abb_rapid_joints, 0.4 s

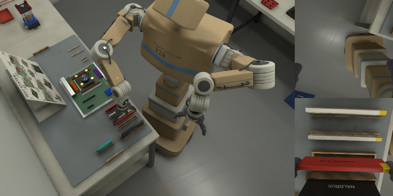R joints 96 1 -121 79 -61 11 10, 410 -101 85, 0 0 -100, -94 35 0, 126, tips 0 -73 145, 0 70 146. L joints 144 28 -124 105 -73 42 -111, 369 257 360, 0 0 -100, 0 -100 0, 126, tips 0 75 146, 0 -74 147. Torso joints 554. Base. Camera 811 318 1388, -39 -26 -88, -54 84 0
T_ROB_R: MoveAbsJ [96.1,1.2,-120.6,78.9,-60.7,10.9,9.6], vmax, fine, tool0;
T_ROB_R: g_MoveTo 126.1;
T_ROB_R: Set_thumb [0.0,-72.9,145.4];
T_ROB_R: Set_index [0.0,70.5,145.9];
T_ROB_L: MoveAbsJ [143.6,27.7,-124.2,104.9,-73.2,42.4,-110.6], vmax, fine, tool0;
T_ROB_L: g_MoveTo 126.1;
T_ROB_L: Set_thumb [0.0,74.6,146.0];
T_ROB_L: Set_index [0.0,-74.0,146.6];
Set_torso [553.8];
Set_base [0.0,0.0,0.0];

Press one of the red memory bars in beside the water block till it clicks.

T_ROB_R: MoveAbsJ [100.0,18.5,-120.8,96.3,-61.3,6.1,7.4], vmax, fine, tool0;
T_ROB_R: g_MoveTo 111.6;
T_ROB_R: Set_thumb [0.0,-21.2,149.2];
T_ROB_R: Set_index [0.0,-7.3,133.6];
